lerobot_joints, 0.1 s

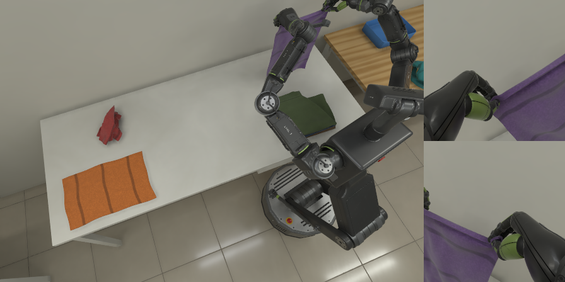R joints 98 55 -52 92 75 -69 43, 576 -261 1245, 44 41 -80, 89 -5 46, 0, tips 12 51 119, 21 55 125, 2 59 127, -13 49 122, -27 51 109. L joints 110 12 -69 74 56 -72 51, 609 -48 1245, 43 -22 -88, -85 22 -47, 0, tips 16 -47 121, 16 -62 125, 4 -56 125, -13 -53 121, -28 -55 110. Torso joints 347. Base. Camera -31 733 2066, 37 -22 -90, -54 -84 -2
{"right_j1.pos": 97.7, "right_j2.pos": 55.4, "right_j3.pos": -51.7, "right_j4.pos": 92.5, "right_j5.pos": 74.9, "right_j6.pos": -68.7, "right_j7.pos": 42.5, "right_grip.pos": 0, "right_thumb_x.pos": 11.8, "right_thumb_y.pos": 51.2, "right_thumb_z.pos": 119.4, "right_index_x.pos": 20.9, "right_index_y.pos": 54.7, "right_index_z.pos": 125.4, "right_middle_x.pos": 1.8, "right_middle_y.pos": 58.7, "right_middle_z.pos": 127.2, "right_ring_x.pos": -12.7, "right_ring_y.pos": 49.1, "right_ring_z.pos": 122.0, "right_little_x.pos": -27.4, "right_little_y.pos": 50.6, "right_little_z.pos": 109.0, "left_j1.pos": 110.1, "left_j2.pos": 11.8, "left_j3.pos": -68.6, "left_j4.pos": 74.4, "left_j5.pos": 56.4, "left_j6.pos": -72.1, "left_j7.pos": 51.1, "left_grip.pos": 0, "left_thumb_x.pos": 16.3, "left_thumb_y.pos": -46.6, "left_thumb_z.pos": 120.8, "left_index_x.pos": 16.1, "left_index_y.pos": -61.9, "left_index_z.pos": 125.4, "left_middle_x.pos": 3.7, "left_middle_y.pos": -56.3, "left_middle_z.pos": 124.5, "left_ring_x.pos": -12.7, "left_ring_y.pos": -53.3, "left_ring_z.pos": 121.4, "left_little_x.pos": -27.7, "left_little_y.pos": -55.2, "left_little_z.pos": 109.6, "t1.pos": 347.1, "forward.pos": 0.0, "left.pos": 0.0, "turn_left.pos": 0.0}

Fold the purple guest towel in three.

{"right_j1.pos": 97.8, "right_j2.pos": 52.4, "right_j3.pos": -52.0, "right_j4.pos": 91.8, "right_j5.pos": 73.6, "right_j6.pos": -68.3, "right_j7.pos": 43.8, "right_grip.pos": 0, "right_thumb_x.pos": 20.6, "right_thumb_y.pos": 78.0, "right_thumb_z.pos": 102.4, "right_index_x.pos": 19.5, "right_index_y.pos": 31.9, "right_index_z.pos": 114.2, "right_middle_x.pos": 4.3, "right_middle_y.pos": 42.6, "right_middle_z.pos": 118.5, "right_ring_x.pos": -12.6, "right_ring_y.pos": 48.9, "right_ring_z.pos": 121.9, "right_little_x.pos": -27.4, "right_little_y.pos": 50.5, "right_little_z.pos": 109.0, "left_j1.pos": 110.0, "left_j2.pos": 14.5, "left_j3.pos": -68.1, "left_j4.pos": 76.4, "left_j5.pos": 56.5, "left_j6.pos": -73.4, "left_j7.pos": 51.0, "left_grip.pos": 0, "left_thumb_x.pos": 20.3, "left_thumb_y.pos": -76.0, "left_thumb_z.pos": 102.7, "left_index_x.pos": 19.9, "left_index_y.pos": -37.2, "left_index_z.pos": 115.1, "left_middle_x.pos": 4.8, "left_middle_y.pos": -46.8, "left_middle_z.pos": 119.9, "left_ring_x.pos": -12.7, "left_ring_y.pos": -53.7, "left_ring_z.pos": 121.4, "left_little_x.pos": -27.6, "left_little_y.pos": -55.1, "left_little_z.pos": 109.6, "t1.pos": 347.1, "forward.pos": 0.0, "left.pos": 0.1, "turn_left.pos": 0.0}
